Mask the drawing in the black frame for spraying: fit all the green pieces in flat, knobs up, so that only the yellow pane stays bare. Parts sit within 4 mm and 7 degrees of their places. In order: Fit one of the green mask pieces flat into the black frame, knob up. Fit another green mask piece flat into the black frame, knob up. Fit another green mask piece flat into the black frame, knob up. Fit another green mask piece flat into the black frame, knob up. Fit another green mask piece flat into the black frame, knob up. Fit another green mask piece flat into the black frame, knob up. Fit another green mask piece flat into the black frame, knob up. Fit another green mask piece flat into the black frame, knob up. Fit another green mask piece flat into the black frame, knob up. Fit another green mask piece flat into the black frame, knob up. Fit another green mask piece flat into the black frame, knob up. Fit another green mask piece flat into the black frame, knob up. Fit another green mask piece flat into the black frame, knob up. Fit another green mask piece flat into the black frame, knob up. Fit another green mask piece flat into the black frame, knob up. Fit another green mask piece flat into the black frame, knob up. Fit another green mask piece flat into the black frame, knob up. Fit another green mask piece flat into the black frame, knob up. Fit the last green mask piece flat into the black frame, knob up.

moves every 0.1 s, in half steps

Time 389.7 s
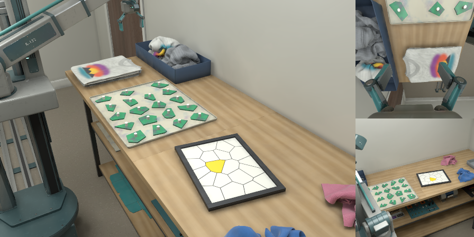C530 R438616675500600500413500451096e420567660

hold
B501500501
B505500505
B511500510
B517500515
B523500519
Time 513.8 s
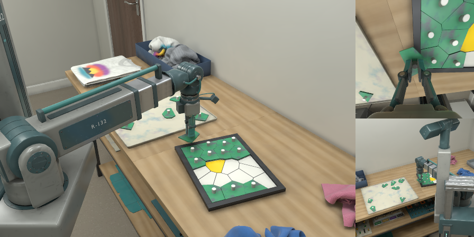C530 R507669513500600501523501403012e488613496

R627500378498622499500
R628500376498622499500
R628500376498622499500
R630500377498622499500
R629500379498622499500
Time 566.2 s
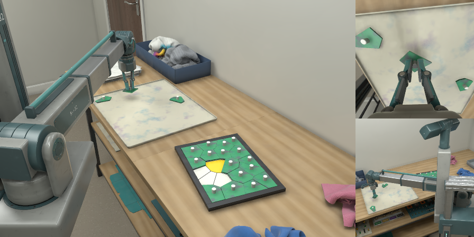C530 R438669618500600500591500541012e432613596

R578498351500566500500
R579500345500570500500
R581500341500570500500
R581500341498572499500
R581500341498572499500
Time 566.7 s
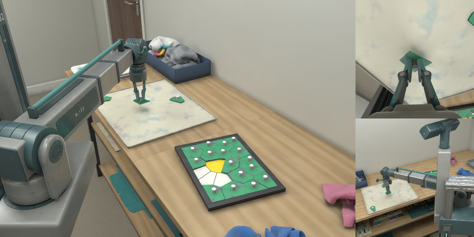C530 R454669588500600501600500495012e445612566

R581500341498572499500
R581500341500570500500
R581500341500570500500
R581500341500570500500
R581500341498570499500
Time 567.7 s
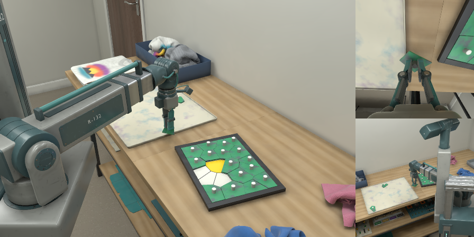C530 R486669525500600500552500414012e469613508

R581500341498570499500
R583500342498570499500
R583500342498572499500
R582500344498570499500
R578502351498568499500
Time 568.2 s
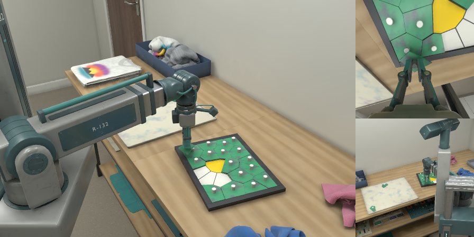C530 R502669494500600500506500400012e481613482

R571506363498560499500
R558510388498550499500
R545512413498538499500
R531512444498526499500
R519510469
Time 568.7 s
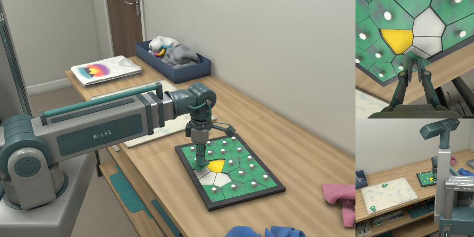C530 R512671475500600500476500403012e490614464

hold
hold
hold
hold
R500506500
R500514500500502500500
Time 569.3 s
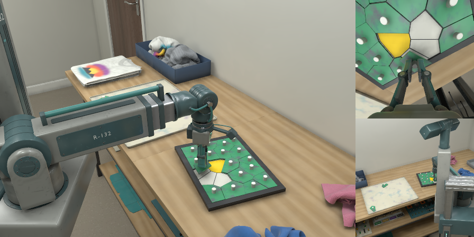C530 R513672474500600500475500403012e490615463

R500518500
R502520501
R502520501
R500520500
R497516501
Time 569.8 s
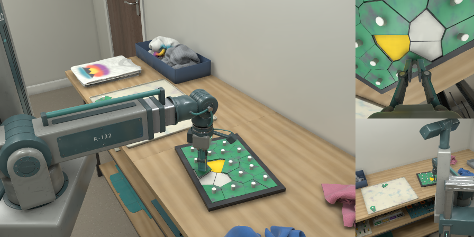C530 R513676474500600500474500403012e491618463

R496510502
R496506502
R499506502
hold
hold
hold
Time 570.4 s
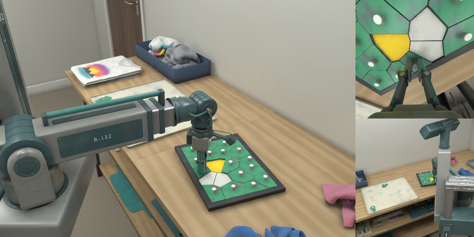C530 R513677474500600500474500403012e490619463

R500502500500500500510
R500502500500500500509
hold
hold
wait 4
R500492500
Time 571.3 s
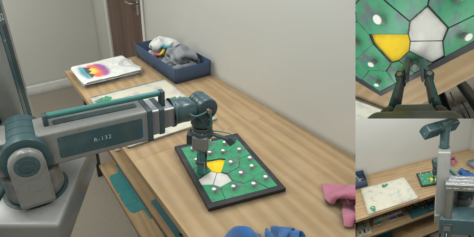C530 R513677474500600500474500403021e490619463

R499482502
R496468507500498500500
R490460513500496500500
R476460532500490500500
R459466552500484500500
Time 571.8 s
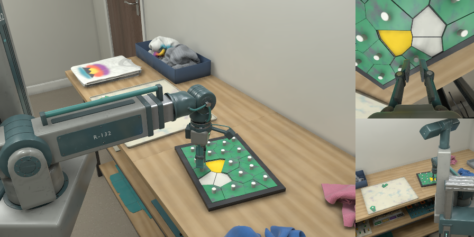C530 R511671476500600500476500403021e489615465

R439478582500474500500
R419488608500466500500
R405496627502460501500
R393500639502458501500
R390500644502456501500
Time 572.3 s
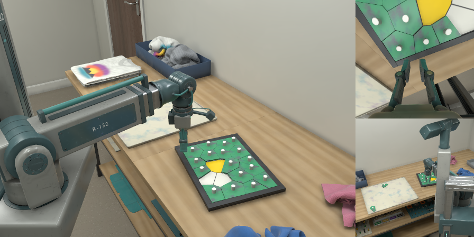C530 R496669496500600499497499400021e476613481

R388500647502454501503
R387500649502454501500
R387500649502454501500
R387502649502454501500
R387502649502454501500
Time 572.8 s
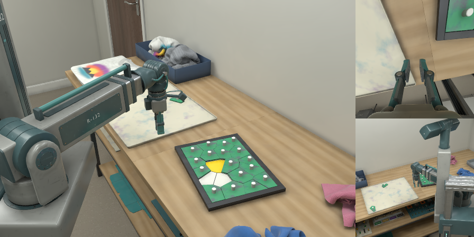C530 R474669525501600499528499404022e459613505

R386500651502454501500
R386500651502454501500
R386500651501454503500
R387502649501454503500
R389502650501454503500
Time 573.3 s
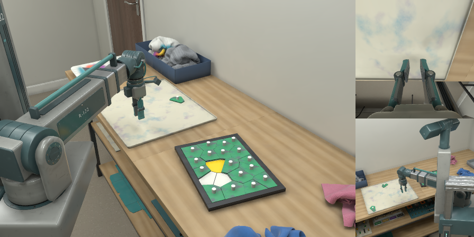C530 R452669554500600500556499417024e443612531

R387500649502454501500
R386500651502454501500
R386500651502454501500
R389500650502454501500
R389500650500454500500
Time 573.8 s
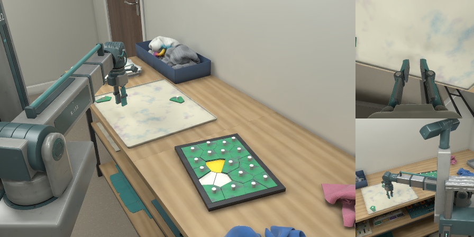C530 R430669584500600500579500439024e425612559

R389500646500454500500
R391502642500456500500
R403506626501462503500
R419510608501468503500
R441516579502476501500
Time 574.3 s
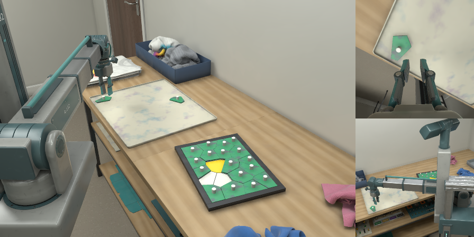C530 R410669611500600499593499463024e408613586

R458522554502484501500
R477522530502490501500
R489518514
hold
hold
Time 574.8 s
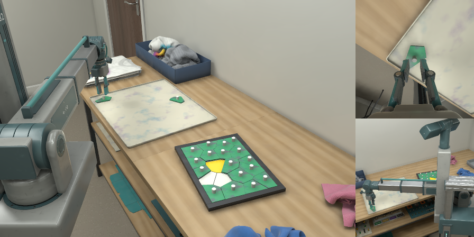C530 R404673618500600500596500471024e404616592

R500502500
R500502500
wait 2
R500510500
R499520502
R499528502
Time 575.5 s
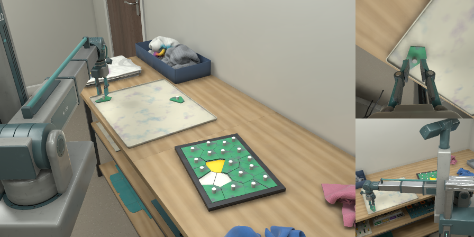C530 R404674618500600500596500471024e404617592

R499530502
R499522502
R499516502
hold
R500504500
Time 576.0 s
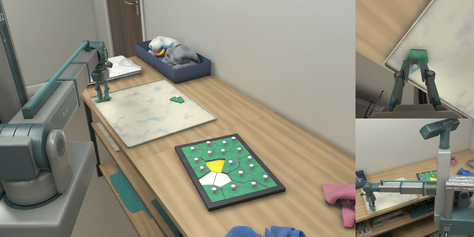C530 R404679618500600500596500471024e404621593

hold
R500500500500500500476
hold
hold
hold
hold
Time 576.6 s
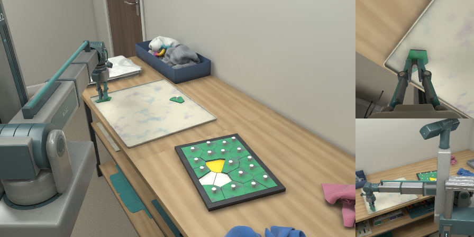C530 R404679618500600500596500471012e404621593

hold
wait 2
R500490500
R501478498
R503462495500502500500
R510450487500506500500
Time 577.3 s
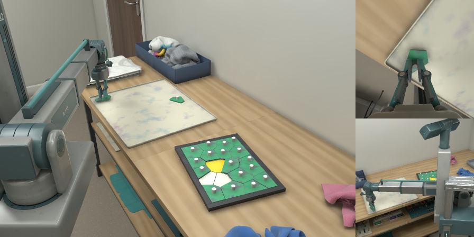C530 R404676618500600500596500471012e404619593

R523450470500516500500
R538458448498526499500
R559474421500540500500
R575486398500552500500
R590494377500562500500
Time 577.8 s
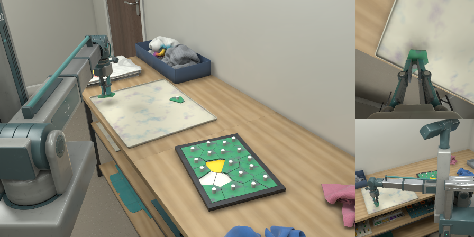C530 R413669607500600500588500453012e411613582

R598498368498568499500
R602500361498572499500
R605500360498572499500
R604500357500572500500
R604500357500572500500
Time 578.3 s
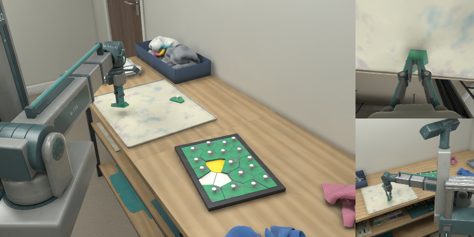C530 R432669580500600500557500418012e428612556

R603500359500572500500
R603500359498572499500
R605500360498572499500
R606500358498572499500
R606500358498572499500
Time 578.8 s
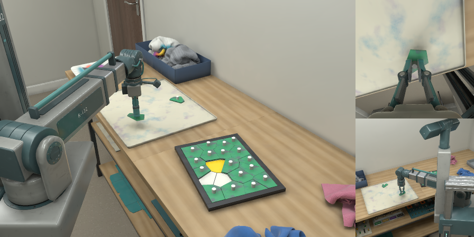C530 R453669552499600500510500401012e444612529

R604500357498572499500
R603500359498572499500
R603500359498574499500
R605500360499574497500
R606500358499572497500
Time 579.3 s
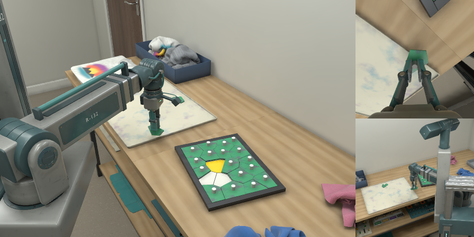C530 R474669525499600500461500408012e460613504

R606500358499572497500
R606500358498572499500
R605500360498572499500
R605500360498572499500
R606500358498572499500
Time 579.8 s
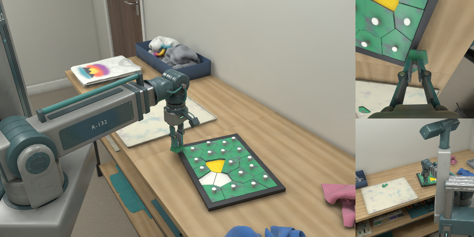C530 R495669497499600501422500437012e475613481

R605500360498572499500
R601502367498568499500
R592506378498562499500
R577510399498552499500
R561512422498540499500
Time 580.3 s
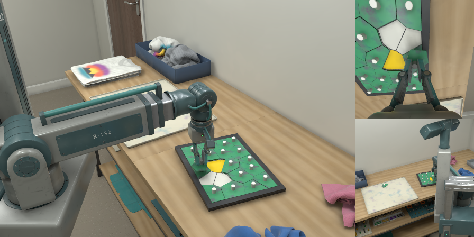C530 R513669471499600501403500478012e491613461

R540512449498526499500
R524510472498514499500
hold
R505502496
hold
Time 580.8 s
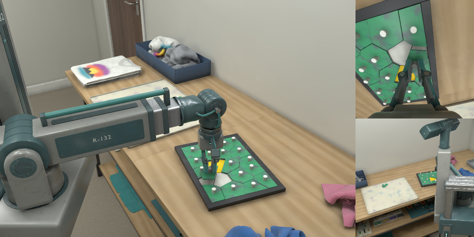C530 R518671465500600500401500489012e495615456

hold
hold
R500506500
R500514500
R500518500
R500520500
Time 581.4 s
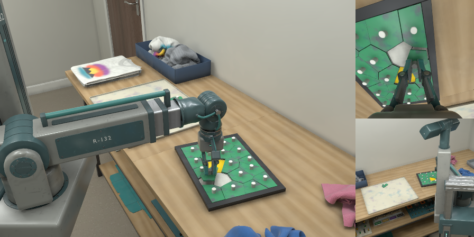C530 R518673465500600500401500489012e495616456

R500520500
R498520499
R496514500
R492508498
R492504498
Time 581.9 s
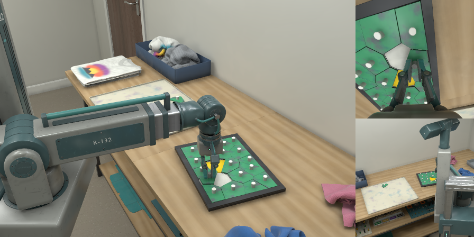C530 R518676465500600500401500489012e495618456

R495504497
R498506499
hold
R500504500
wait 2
R500502500500502500510
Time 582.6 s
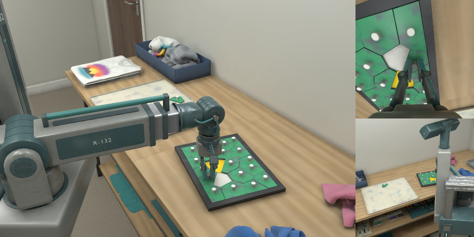C530 R517677464500600500401500489012e494619456

R500502500500502500509
hold
hold
hold
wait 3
R500492500
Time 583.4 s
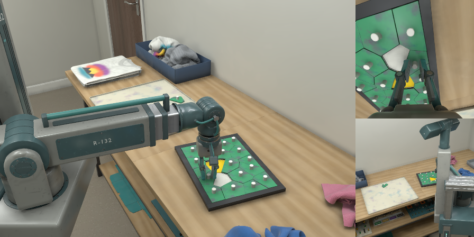C530 R517677464500600500401500490021e494619456

R499482502
R499468506500498500500
R497460517500496500500
R493460538500490500500
R489466565500484500500
